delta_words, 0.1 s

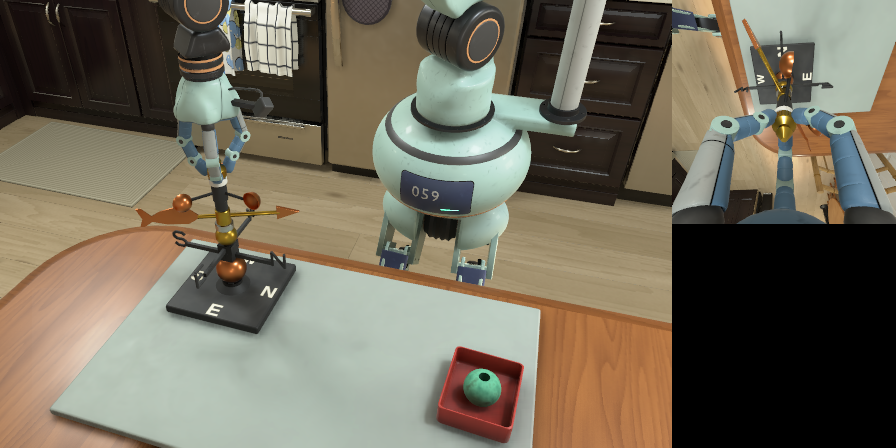R -184 457 775, 0 100 0, -78 0 -62, 21, tips 0 -18 146, 17 9 146, -15 11 146. Base. Camera 720, 0 59 81, 100 1 0

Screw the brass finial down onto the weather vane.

R right 1 up 1 cw 25 close 15t500513494i482491490m514487491 B500500500
